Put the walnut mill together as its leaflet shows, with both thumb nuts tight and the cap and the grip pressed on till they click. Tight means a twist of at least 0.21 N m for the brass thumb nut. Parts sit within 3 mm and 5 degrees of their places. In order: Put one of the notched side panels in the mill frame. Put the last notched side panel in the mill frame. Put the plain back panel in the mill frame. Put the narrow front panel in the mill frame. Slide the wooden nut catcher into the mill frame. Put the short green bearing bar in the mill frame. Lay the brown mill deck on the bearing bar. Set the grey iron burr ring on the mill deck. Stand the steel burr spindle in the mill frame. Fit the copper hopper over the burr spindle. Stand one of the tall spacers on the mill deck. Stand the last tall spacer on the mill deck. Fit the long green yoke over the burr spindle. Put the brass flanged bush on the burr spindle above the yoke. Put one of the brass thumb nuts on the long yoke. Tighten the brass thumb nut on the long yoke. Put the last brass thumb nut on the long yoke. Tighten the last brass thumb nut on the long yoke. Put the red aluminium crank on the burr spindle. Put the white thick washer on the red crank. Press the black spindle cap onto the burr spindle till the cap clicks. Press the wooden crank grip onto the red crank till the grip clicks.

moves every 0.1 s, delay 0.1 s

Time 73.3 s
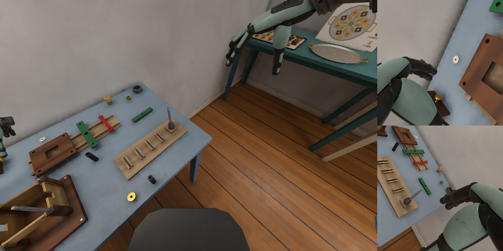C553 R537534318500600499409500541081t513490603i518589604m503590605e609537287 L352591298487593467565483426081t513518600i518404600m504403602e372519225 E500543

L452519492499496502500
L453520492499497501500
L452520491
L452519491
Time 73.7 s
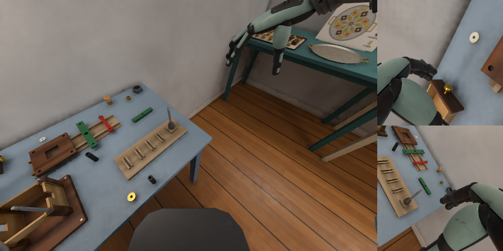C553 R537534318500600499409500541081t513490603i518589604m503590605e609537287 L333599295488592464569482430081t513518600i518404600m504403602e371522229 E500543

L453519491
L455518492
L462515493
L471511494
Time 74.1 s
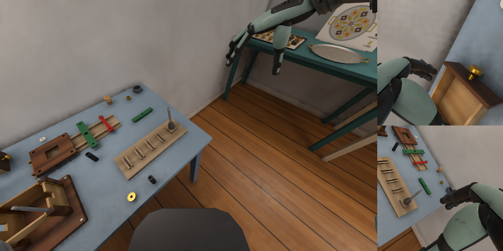C553 R537534318500600499409500541081t513490603i518589604m503590605e609537287 L310609291488592464570481431081t513518600i518404600m504403602e370528236 E500543

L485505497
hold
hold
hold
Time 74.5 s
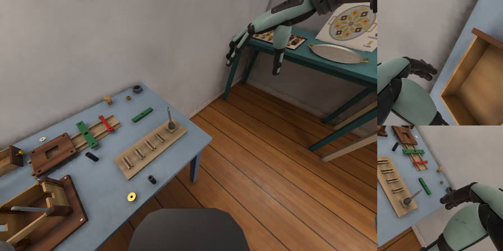C553 R537534318500600499409500541081t513490603i518589604m503590605e609537287 L304611290488593464569482430081t513518600i518404600m504403602e369533240 E500543

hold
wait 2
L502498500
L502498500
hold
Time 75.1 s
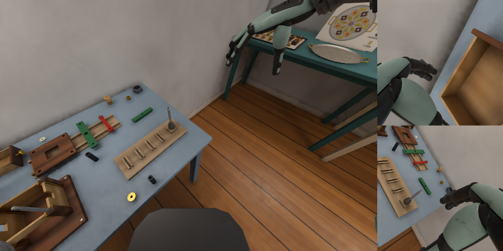C553 R537534318500600499409500541081t513490603i518589604m503590605e609537287 L304612290487593464569482430081t513518600i518404600m504403602e369533240 E500543

hold
L508498503
L517498508
L524497512500501500500
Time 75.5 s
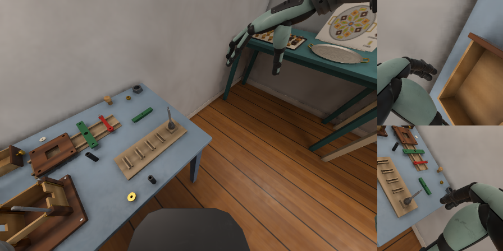C553 R537534318500600499409500541081t513490603i518589604m503590605e609537287 L305612291487593464569482430081t513518600i518404600m504403602e369533240 E500543

L528497513500502500500
L525497511
L519497509501501500500
L511498505
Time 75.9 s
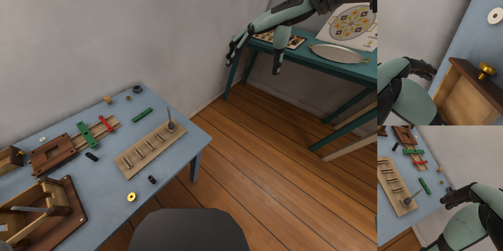C553 R537534318500600499409500541081t513490603i518589604m503590605e609537287 L317611297486593465568483429081t513518600i518404600m504403602e369530239 E500543

hold
hold
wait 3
L501497498
hold
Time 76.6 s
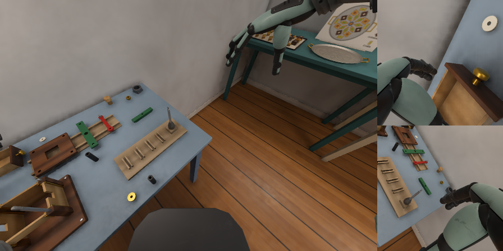C553 R537534318500600499409500541081t513490603i518589604m503590605e609537287 L318611298486593465568483428081t513518600i518404600m504403602e370530239 E500543

hold
hold
L501507499499501500500
L502517499
